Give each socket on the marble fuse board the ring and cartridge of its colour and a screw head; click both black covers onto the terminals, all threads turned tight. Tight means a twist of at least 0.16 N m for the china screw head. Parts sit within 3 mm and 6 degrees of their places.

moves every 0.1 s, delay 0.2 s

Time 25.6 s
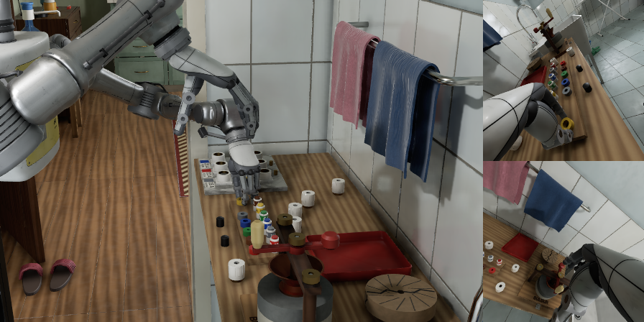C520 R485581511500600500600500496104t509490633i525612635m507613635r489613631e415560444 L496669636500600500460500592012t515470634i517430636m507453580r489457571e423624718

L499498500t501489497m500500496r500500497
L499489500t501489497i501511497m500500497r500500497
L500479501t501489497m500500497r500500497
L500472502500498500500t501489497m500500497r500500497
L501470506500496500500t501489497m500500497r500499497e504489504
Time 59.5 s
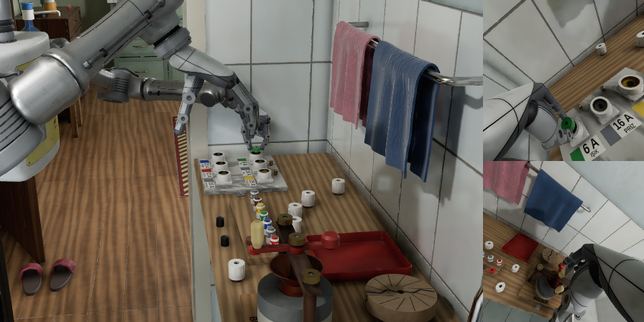C520 R485581512500600500600500496104t509490633i525612635m507613635r489613631e416561444 L508661720500600500400500492011t515469634i517432635m507451568r488453560e395616734

L499504500t499489497
L499504500t499489497
L499503499t499489497
Lt499489497
Lt500489497
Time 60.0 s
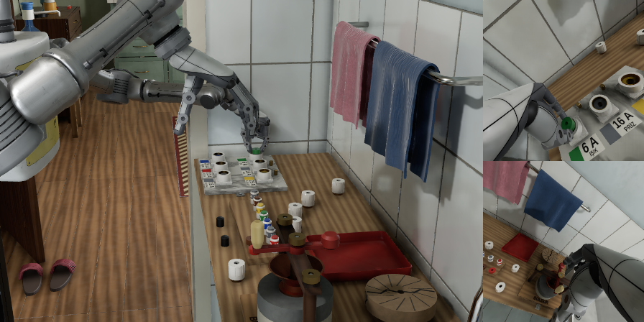C520 R485581512500600500600500496104t509490633i525612635m507613635r489613631e416561444 L508663720500600500400500492011t515469634i517432635m507451568r488453560e395617733

L499499500t500489497
Lt500489497
Lt499489497
Lt499489497
Lt499489497
Lt499489497
Lt500494498i501507498
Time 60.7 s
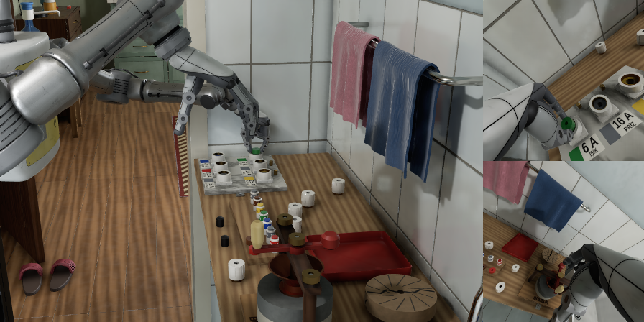C520 R485581512500600500600500496104t509490633i525612635m507613635r489613631e416561444 L508663720500600500400500492011t515469634i517432635m507451568r488453560e395617733

Lt500499500i500501500
Lt500501500i500499500
L498498500
Li500499500
L499498499t500501500i500499500
Lt499504500i500496500
Lt499506500i500493500m500501505r500502504
Lm500502508r501503507
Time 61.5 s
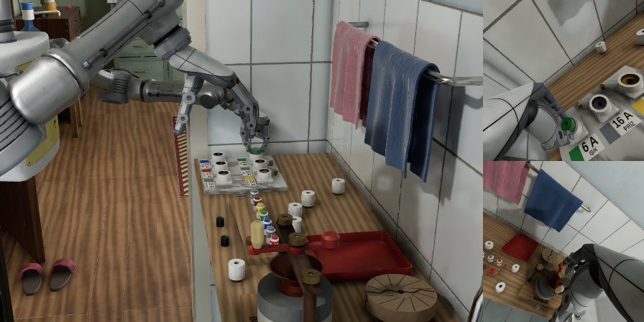C520 R485581512500600500600500496104t509490633i525612635m507613635r489613631e416561444 L507663720500600500400500492015t515471634i517430636m507451568r488453560e395617733

Lt500502500m499502508r501503507
L499496499m499500506r500501506
L499487498500501500500m500500504r500500504
L499480492500502500500r500500503
L499479479500503500500
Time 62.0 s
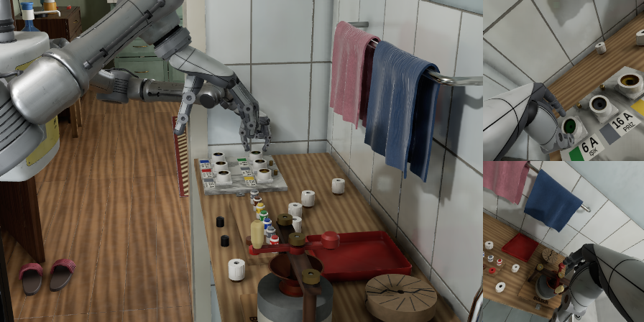C520 R485581512500600500600500496104t509490633i525612635m507613635r489613631e416561444 L507661720500600500400500492022t514477634i517423636m507453578r489456569e395617734

L498483466500505500500
L498490455500506500500
L498495449500507500500
L498498448500508500500
L498499447499509500500
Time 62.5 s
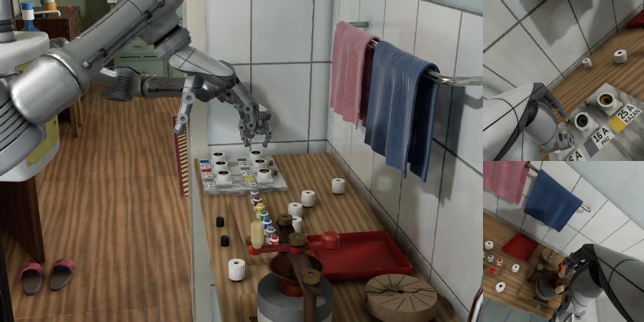C520 R485581512500600500600500496104t509490633i525612635m507613635r489613631e416561444 L507654703500600500400500500022t514476634i517423636m507454580r489456571e398615733

L498499447499510500500
L498499448500510501500
L498499448500510500500
L498499448499510500500
L498499448499511500500
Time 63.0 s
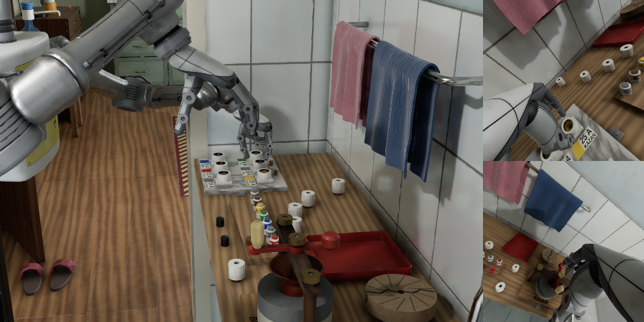C520 R485581512500600500600500496104t509490633i525612635m507613635r489613631e416561444 L506653674500600501402500518022t514476634i517423636m507454580r489456571e408621727

L498499448499511500500
L498499449499511500500
L498499449500511500500
L497499448500511500500
L498499448499511500500
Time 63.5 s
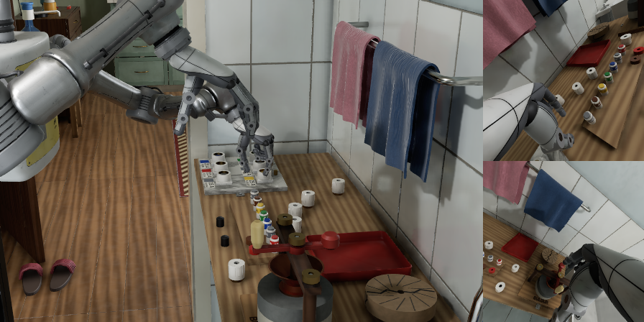C520 R485581511500600500600500496104t509490633i525612635m507613635r489613631e416561444 L506653645500600500407500538022t514476634i517423636m507454580r489456571e421627717

L498499448499511500500
L498499449499510500500
L498499449499510500500
L498499448500510500500
L498499448500510500500
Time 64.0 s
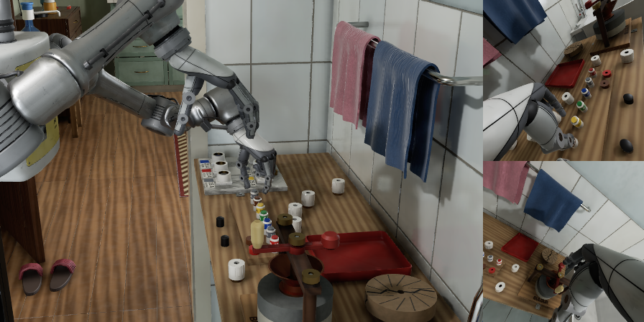C520 R485581511500600500600500496104t509490633i525612635m507613635r489613631e416560444 L505653616500600500417500556022t514476634i517423636m507454580r489456571e436631701

L497499449499509500500
L497499449499509500500
L498500449499508499500
L498502451499507499500
L498506456499506500500
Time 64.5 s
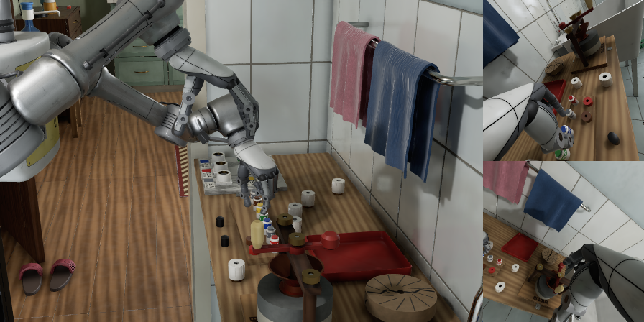C520 R485581511500600500600500496104t509490633i525612635m507613635r489613631e415560444 L505653587499600501428499570022t514476634i517423636m507454580r489456571e448632681

L498511467499505500500
L499515480499503499500
L499518492
L499518499
L499514502500501500500
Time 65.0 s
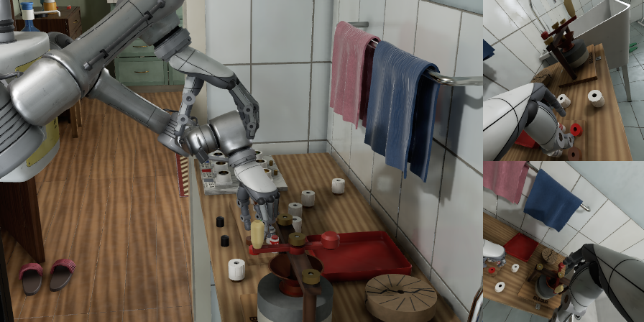C520 R485581511500600500600500496104t509490633i525612635m507613635r489613631e416560444 L504659568500600500435500576022t514476634i517423636m507454580r489456571e453634665

L499509502500501500500
hold
L499500501
hold
hold
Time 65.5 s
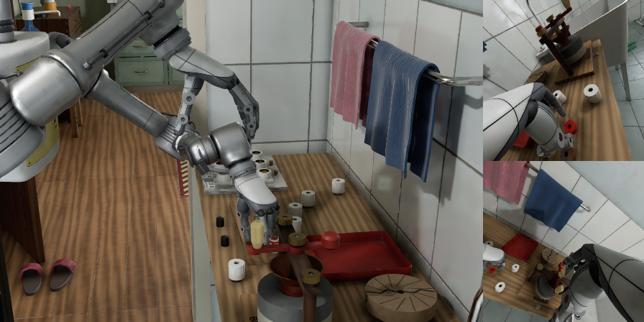C520 R485581511500600500600500496104t509490633i525612635m507613635r489613631e415560444 L504665568500600500436500576022t514476634i517423636m507454580r489456571e451636665

hold
hold
L499499502
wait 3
L500504501t500497500i499503500
L500508501t501495500i500506500
L499508501i500506500
